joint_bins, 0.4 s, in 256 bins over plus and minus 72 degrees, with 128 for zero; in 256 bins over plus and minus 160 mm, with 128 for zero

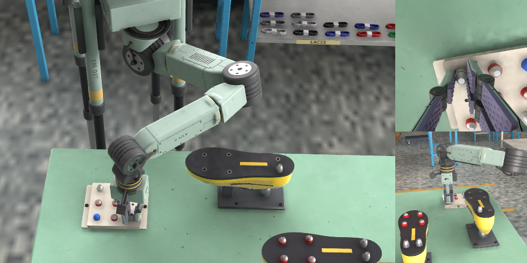R joints -33 107 87 108 72 88 -44, 661 -179 34, 0 0 -100, -50 -86 0, 15. Torso joints 554. Base. Camera 1589 -390 1460, -61 25 -76, 34 94 4

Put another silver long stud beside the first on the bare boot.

127 133 122 124 121 133 128 19 128 128 128 128
